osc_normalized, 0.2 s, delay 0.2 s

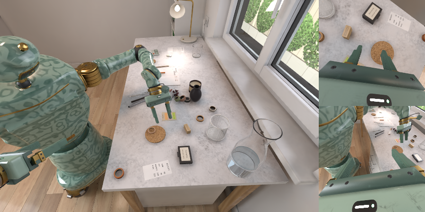R 458 -44 225, -40 79 -46, 77 56 30, 110. L 562 355 74, 56 -25 -79, -40 -92 1, 56. Camera 882 24 611, -51 49 -70, 73 69 -5

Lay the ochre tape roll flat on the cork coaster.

[0.000, 0.000, 0.000, 0.000, 0.000, 0.000, -1.00, 0.123, 0.222, -0.001, -0.009, -0.026, 0.203, -0.01]
